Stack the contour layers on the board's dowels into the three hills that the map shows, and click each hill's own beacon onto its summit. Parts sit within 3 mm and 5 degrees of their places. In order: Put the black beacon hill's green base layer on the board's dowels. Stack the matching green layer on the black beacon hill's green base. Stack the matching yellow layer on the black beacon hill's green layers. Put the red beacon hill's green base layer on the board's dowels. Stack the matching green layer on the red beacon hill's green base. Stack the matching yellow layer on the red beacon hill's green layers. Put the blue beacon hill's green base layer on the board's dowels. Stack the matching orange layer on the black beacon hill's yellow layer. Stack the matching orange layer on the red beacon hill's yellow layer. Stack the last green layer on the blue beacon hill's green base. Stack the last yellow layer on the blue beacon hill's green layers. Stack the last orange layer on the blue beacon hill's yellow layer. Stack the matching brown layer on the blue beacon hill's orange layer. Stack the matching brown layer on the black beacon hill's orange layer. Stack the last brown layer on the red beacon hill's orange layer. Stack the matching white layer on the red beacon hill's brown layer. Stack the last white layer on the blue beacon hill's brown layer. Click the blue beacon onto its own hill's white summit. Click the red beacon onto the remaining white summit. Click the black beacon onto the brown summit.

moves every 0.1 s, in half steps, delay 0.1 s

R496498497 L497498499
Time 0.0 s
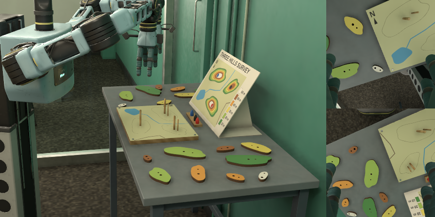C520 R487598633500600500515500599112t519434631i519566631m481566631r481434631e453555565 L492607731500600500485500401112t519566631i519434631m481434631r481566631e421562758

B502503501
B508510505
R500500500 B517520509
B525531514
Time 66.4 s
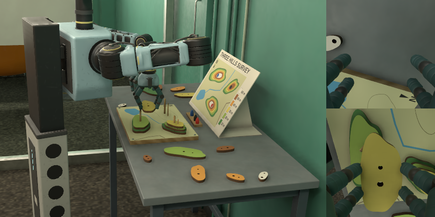C520 R486645670501600500599499512045t519470630i519532631m481532631r481469631e528576608 L481653752500600499583501555076t518546631i519454631m481454631r481546631e407591772

R478500505 L498516665504472500500e496496500
L499516664504472500500e512496501
L499516664504470498500
L498516658504472498500
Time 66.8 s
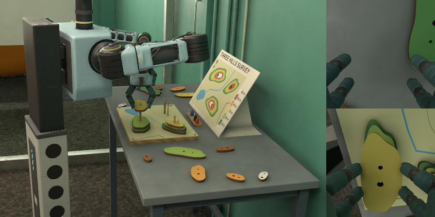C520 R480645672501600500600499508045t519470630i519532631m481532631r481469631e527575614 L480656779499600499573501568076t518546631i519454631m481454631r481546631e405590772

L498514644504474498500
L498512615504480500500
L500508575504486500500
R500500496 L499504541503492501500
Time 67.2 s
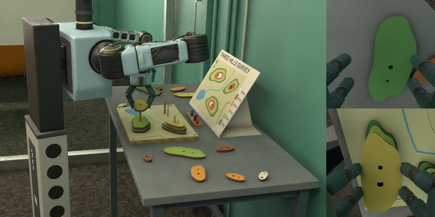C520 R480645672500600500600500508045t519470630i519532631m481532631r481469631e527575614 L480659803500600499563501578076t518546631i519454631m481454631r481546631e412592772

hold
hold
hold
hold
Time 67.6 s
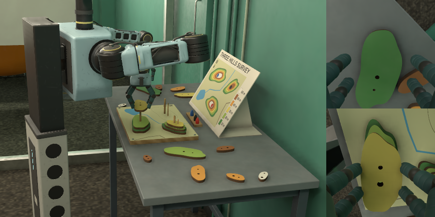C520 R480645672500600500600500508045t519470630i519532631m481532631r481469631e527575613 L480659809500600499560501580076t518546631i519454631m481454631r481546631e415592771

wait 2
R500500496 L500496496
L502496495
hold
R500500496
hold
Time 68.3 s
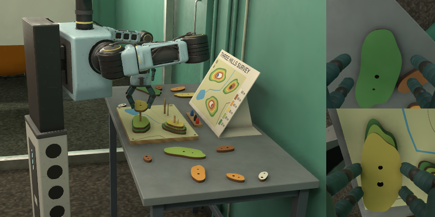C520 R480645672500600500600500508045t519470630i519532631m481532631r481469631e527575613 L481659809500600500560500580076t518546631i519454631m481454631r481546631e415592771

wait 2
R499502498500498500500 Lt500504501i500496500m500496500r500504500
R497504499497496499500
R497506499 Lt500503500
R496508497
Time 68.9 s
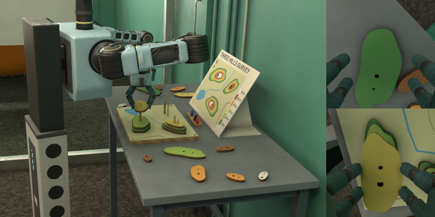C520 R480646672500600500600500509045t519470630i519532631m481532631r481469631e527575613 L481659809500600500560500580081t518549631i519452631m481452631r481548631e415592771

R498510496499500498500
R498512496
R501510497
R499508498
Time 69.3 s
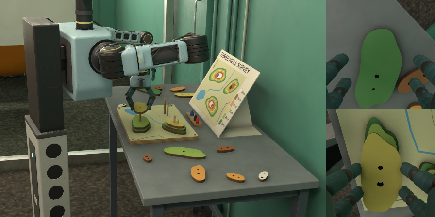C520 R480648672501600498600499510045t519470630i519532631m481532631r481469631e527576615 L481659809500600500560500580083t518550631i519450631m481451631r481549631e415592771

R499506498
hold
Rt500527491m500457480
hold
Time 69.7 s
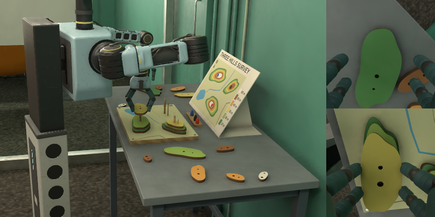C520 R480649672501600498600499510045t519470630i519532631m481532631r481469631e526577615 L481659809500600500560500580083t518550631i519450631m481451631r481549631e415592771

hold
R499508498
R499516498
R498524496
R500528496
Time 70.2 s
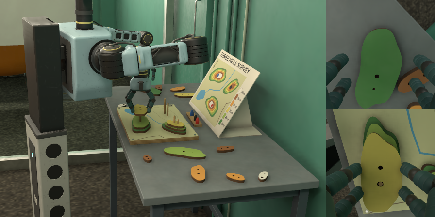C520 R480650672501600498600499510045t519470630i519532631m481532631r481469631e527577615 L481659809500600500560500580083t518550631i519450631m481451631r481549631e415592771

R500532496
R498532496
R499532498
R499532498
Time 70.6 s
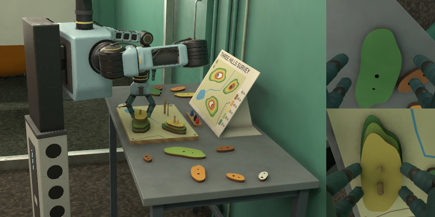C520 R480656672501600498600499510045t519470630i519532631m481532631r481469631e527580616 L481659809500600500560500580083t518550631i519450631m481451631r481549631e415592771

R499526498
R499518498
R499510498
hold
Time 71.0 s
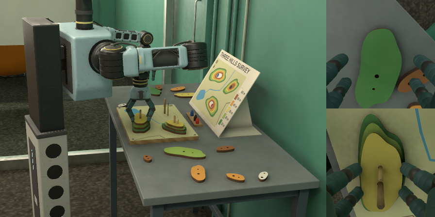C520 R480660672501600498600499510045t519470630i519532631m481532631r481469631e526582617 L481659809500600500560500580083t518550631i519450631m481451631r481549631e415592771

hold
hold
L500514496
L498530496
L498546496502498499500
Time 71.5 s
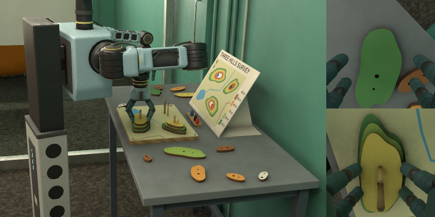C520 R480660672501600499600499510045t519470630i519532631m481532631r481469631e526583617 L481660809500600500560500580083t518550631i519450631m481451631r481549631e415592771

L499550498
L498546496
L499534498
L498520496
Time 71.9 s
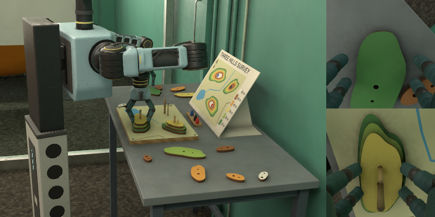C520 R480660672501600499600499510045t519470630i519532631m481532631r481469631e526583617 L481667809500600500559500581083t518550631i519450631m481450631r481549631e416595771

L499508498
hold
hold
hold
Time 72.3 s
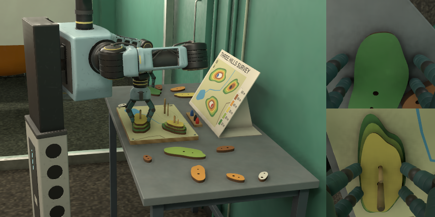C520 R480660672501600499600499510045t519470630i519532631m481532631r481469631e526583617 L481670809500600500559500581084t518550631i519450631m481450631r481549631e417596770

Rt500514497i500477494m500476494r500523494 Lt500488500i500511500m500511500r500488500
R501500497501500502500t500501500i500501500m500501500r500501500
Rt500498500i500502500m500502500r500498500 Lt500488500i500512500m500512500r500488500
R501500497504500503500t500496500i500504500m500504500r500496500 L499500498t500488500i500512500m500499500r500501500
Rt500491500i500508500m500508500r500491500 L499490498t500497500i500512500
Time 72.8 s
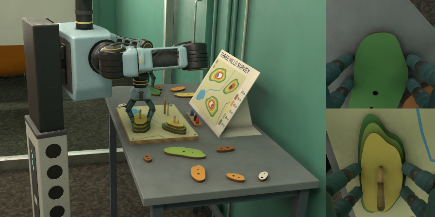C520 R480660672501600499600500510049t519469630i519534631m481535631r481467631e527583616 L481670808500600500559500581066t518539631i519457631m481455631r481543631e417596770

R499496498t500490501i500508500m500508500r500491500 L498476496t500499500i500503500m500501500r500499500
R499486498t500494501i500505500m500504500r500494500 L498442496t500489498i500516498m500521499r500481498
R498470496i500501500r500498500 L499410494t500476495i500533492m500537494r500464493
R498442496e501466493 L502386483500502500500t500468491i500545485m500548487r500453486e485462506
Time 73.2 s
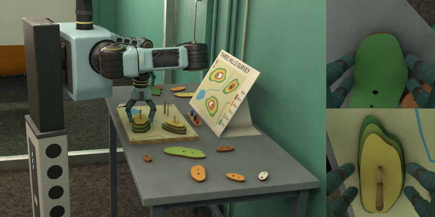C520 R480660672500600500600500510066t519459631i519541631m481541631r481459631e527583615 L481667809500600500559500581060t518537631i519461631m481455631r481543631e415595771

R498418496 L506382465500504500500t500470491i500545484m500547486e485458506
R499416498 L515398431498508501500
R500432496 L523422395498510501500t500472492m500548486
R504458491 L529452364498512501500
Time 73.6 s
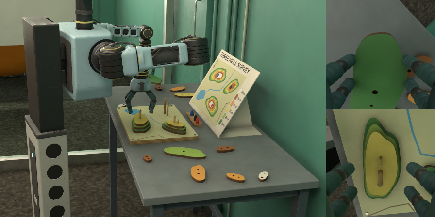C520 R480649672500600501600500510066t519459631i519541631m481541631r481459631e527577613 L482649804501600501561499580057t519534630i519462631m481456631r481541631e412589772

R512482484498496501500 L533476346498512501500
R535498463498490501500 L536492338498514501500
R559508441500482500500 L535500333498514501500
R585514413500474500500 L537502332498516501500e539500497
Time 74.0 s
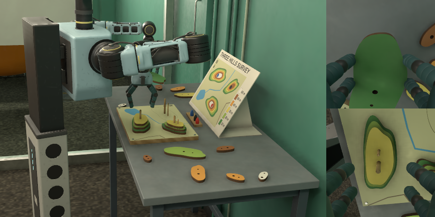C520 R482644670499600500599501512066t519459631i519541631m481541631r481459631e527575610 L487644782500600501566499575057t519534630i519462631m481456631r481541631e411588772

R601516396499470498500 L536502331498516501500
R609518382499468498500e481510333 L536502331498516501500
R611518377499466498500 L534504332497514499500
R610518375499466498500 L535504333497514499500
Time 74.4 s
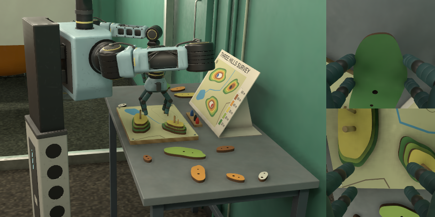C520 R497646655499600500596500527066t519459631i519541631m481541631r481459631e528577586 L493644755500600501572499569057t519534630i519462631m481456631r481541631e418588771

R609518373499464498500 L535506336497514499500
R606520373499464498500 L531504347498514501500
R605520371497466499500 L528504367498512501500
R604520367497466499500 L520502403497510499500
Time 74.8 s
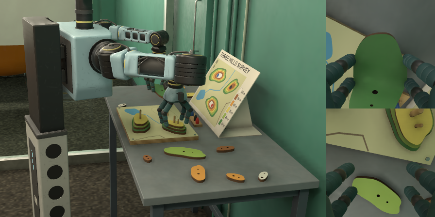C520 R515649635499600501589500545066t519459631i519541631m481541631r481459631e517580559 L499645729500600501577499564057t519534630i519462631m481456631r481541631e432590767

R602518368497466499500 L513502439
R598518366496466497500 L505500470
R598518366498466496500
R594518363498464496500
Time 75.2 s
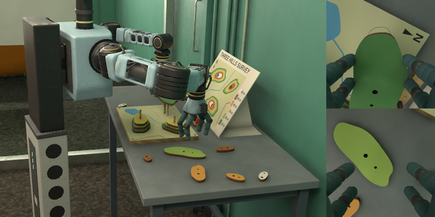C520 R532653614499600501579500562066t519459631i519541631m481541631r481459631e503584544 L502645716500600501580500560057t519534630i519462631m481456631r481541631e441591763

R593518361499464498500
R593518360497464499500
R589518361497466499500
R582516370496468497500e492506498
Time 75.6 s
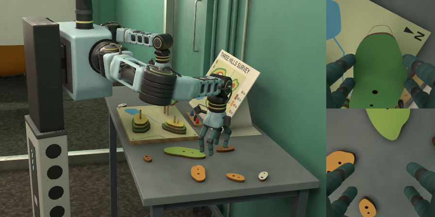C520 R547656592499600501565500576066t519459631i519541631m481541631r481459631e495586538 L502645716500600500580500560057t519534630i519462631m481456631r481541631e441591763

R570514385498472496500e499508498 Le501494497
R550510416498480496500
R531506447498488496500
R514502475
